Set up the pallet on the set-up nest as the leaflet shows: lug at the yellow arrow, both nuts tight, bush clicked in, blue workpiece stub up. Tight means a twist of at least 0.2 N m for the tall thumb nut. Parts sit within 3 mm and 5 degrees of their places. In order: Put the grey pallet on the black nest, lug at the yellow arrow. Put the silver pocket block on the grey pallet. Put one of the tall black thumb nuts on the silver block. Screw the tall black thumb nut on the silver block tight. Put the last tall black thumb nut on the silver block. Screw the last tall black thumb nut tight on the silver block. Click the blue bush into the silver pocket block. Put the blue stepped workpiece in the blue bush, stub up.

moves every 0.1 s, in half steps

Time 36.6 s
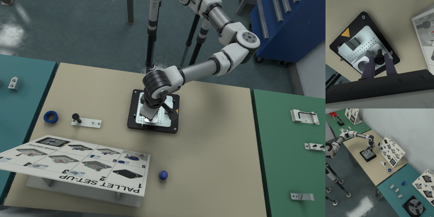C565 R508671320500600500442500419025e585620367

R502498500500620500500
R502498500500620500500
R502498500500620500500
R502498500500618500500
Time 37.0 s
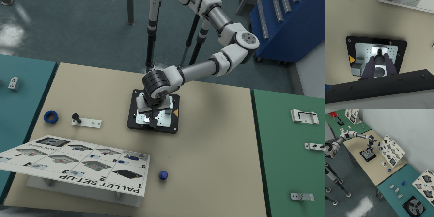C565 R508671320500600500401500489025e584620366

R502498500500618500500
R502498500500618500500e498508498
R502498500500620500500
R502498500500620500500
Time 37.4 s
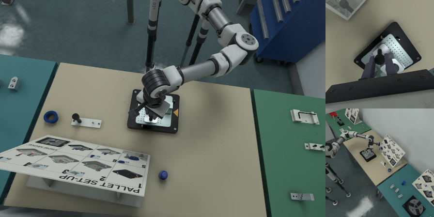C565 R508671320501600499425501566025e584621366

R502498500500620500500
R502498500500618500500
R504498500500618500500
R504498500500620500500
